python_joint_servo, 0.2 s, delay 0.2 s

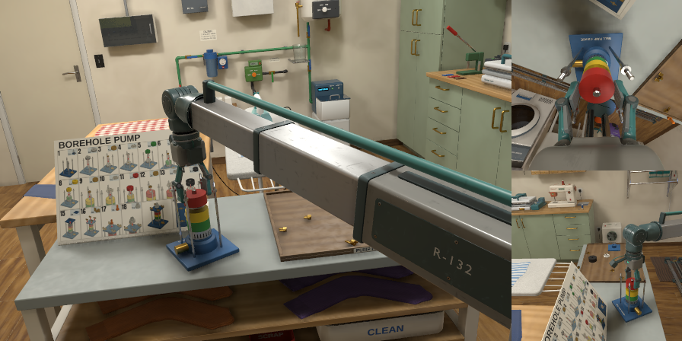R joints -31 96 215 215 0 -96 4, 809 454 164, 0 0 -100, 46 -89 0, 56. Torso joints 663. Camera -205 356 581, 94 -5 -35, -9 -99 -8
arm.servo_j([-0.539, 1.681, 0.215, 0.215, -0.001, -1.684, 0.062])
arm.gripper.move(0.056)
torso.move(0.663)

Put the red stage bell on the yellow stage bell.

arm.servo_j([-0.539, 1.665, 0.214, 0.214, -0.001, -1.668, 0.062])
arm.gripper.move(0.052)
